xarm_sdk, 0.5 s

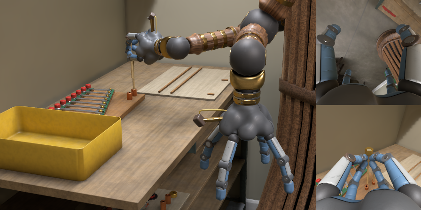R 350 -575 237, 17 -98 -12, -69 -3 -72, 9, tips 0 -14 178, 15 2 178, 1 15 178, -14 -1 178. L 477 328 105, 0 0 -100, 44 -90 0, 195, tips 0 110 179, 110 0 179, 0 -110 179, -110 0 179. Base. Camera 1157 1236 653, -43 -85 -32, -89 46 -2
right.set_servo_cartesian([349.6, -575.3, 237.4, -99.7, -42.7, -163.4])
right.set_gripper_position(39)
right.move_thumb(0.0, -14.0, 178.5)
right.move_index(15.3, 1.6, 178.0)
right.move_middle(1.5, 14.6, 178.2)
right.move_ring(-14.1, -1.2, 177.8)
left.set_servo_cartesian([476.7, 328.3, 104.8, 180.0, 0.3, 26.2])
left.set_gripper_position(850)
left.move_thumb(0.0, 109.7, 178.8)
left.move_index(109.8, 0.0, 178.8)
left.move_middle(0.0, -109.8, 178.8)
left.move_ring(-109.8, 0.0, 178.8)
base.move(0.0, 0.0, 0.0)

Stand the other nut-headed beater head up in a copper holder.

right.set_servo_cartesian([366.9, -571.3, 188.7, -90.9, -46.9, -164.6])
right.set_gripper_position(0)
right.move_thumb(0.5, -7.4, 174.6)
right.move_index(8.3, -5.4, 174.1)
right.move_middle(-4.5, 5.6, 173.2)
right.move_ring(-9.2, 4.7, 175.0)
left.set_servo_cartesian([476.8, 328.2, 104.7, 180.0, 0.3, 26.2])
base.move(0.0, -0.1, 0.0)
